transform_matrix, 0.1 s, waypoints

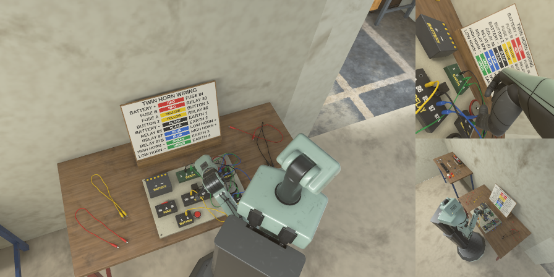R 271 359 163, 44 -12 -89, 42 90 8, 12, tips 22 35 129, 24 78 131, 8 52 90, -13 48 80. Base. Camera -411 11 1574, 49 26 -83, 51 -86 3
matrix: -0.794 0.424 0.435 0.271 0.415 0.902 -0.121 0.359 -0.444 0.085 -0.892 0.163; gripper: 0.012; thumb: 0.022 0.035 0.129; index: 0.024 0.078 0.131; middle: 0.008 0.052 0.090; ring: -0.013 0.048 0.080
base: 0.000 0.000 0.000

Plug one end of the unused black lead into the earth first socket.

matrix: -0.803 0.434 0.409 0.344 0.436 0.895 -0.095 0.331 -0.407 0.102 -0.908 0.161; gripper: 0.011; thumb: 0.022 0.034 0.129; index: 0.023 0.078 0.131; middle: 0.008 0.052 0.088; ring: -0.013 0.049 0.079
